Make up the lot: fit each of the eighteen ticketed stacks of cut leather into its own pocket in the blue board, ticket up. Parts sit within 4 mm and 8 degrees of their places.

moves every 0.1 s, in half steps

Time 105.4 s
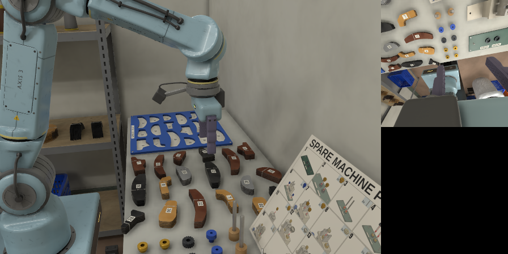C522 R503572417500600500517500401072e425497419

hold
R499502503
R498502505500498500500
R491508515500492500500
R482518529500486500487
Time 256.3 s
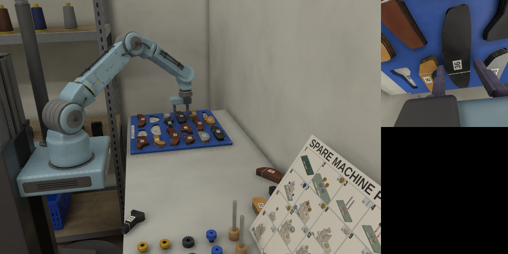C522 R489638643500600500401500483051e434545601

R500464489500502500477
R496472474
R492484454500504500500
R490494428500506500500
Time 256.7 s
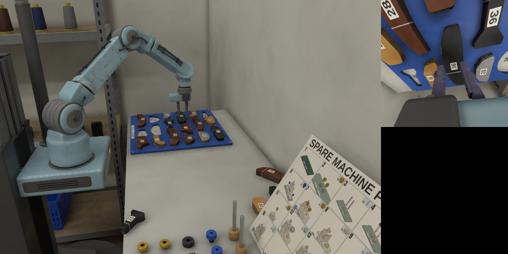C522 R488633635500600500401500485028e432539597

R484498405500508500500
R480500385500510500500
R478500375498512501500
R478500368498512501500
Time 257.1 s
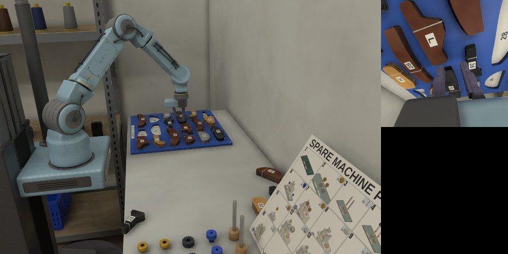C522 R484633610500600500400500493028e431527587

R479500370500510500500
R478498373500510500500
R478500368498512501500
R479500370498512501500
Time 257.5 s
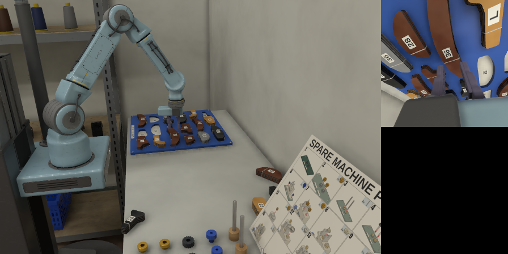C522 R479633582500600500400500501028e431518573

R479500370501512502500
R478500368500512500500e513474421
R478500368500512500500
R477500371498510501500
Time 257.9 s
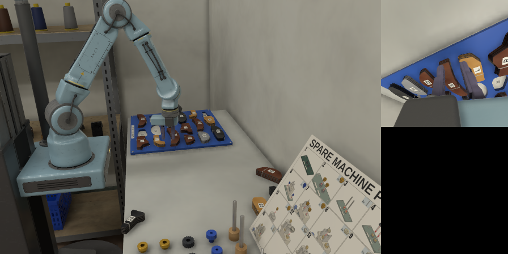C522 R475633553500600501400500510028e433512556

R477500371498510501500
R479500370500512500500
R478500368500512500500
R477500371498512501500
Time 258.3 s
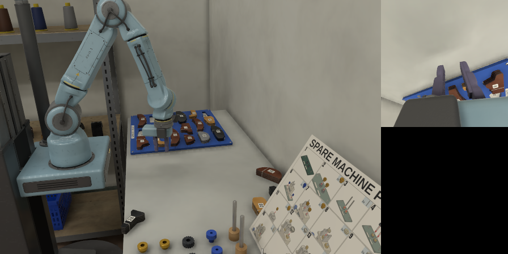C522 R470633525500600500402500518028e435510539

R478500368498512501500
R478500368500512500500
R480500372500510500500
R479500370500510500500
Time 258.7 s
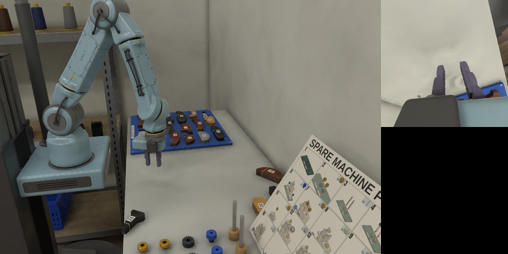C522 R466633497500600500403500526028e436510522

R479500370498512501500
R476500369498512501500
R478500373500512500500
R479500370500512500500
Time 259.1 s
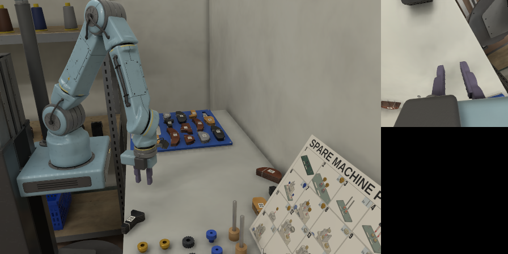C522 R461633469500600501406500534028e436512505

R480500372500510500500e495522424
R480502385498510501500e492524430
R482504399498510501500e495524441
R488504423e499522457
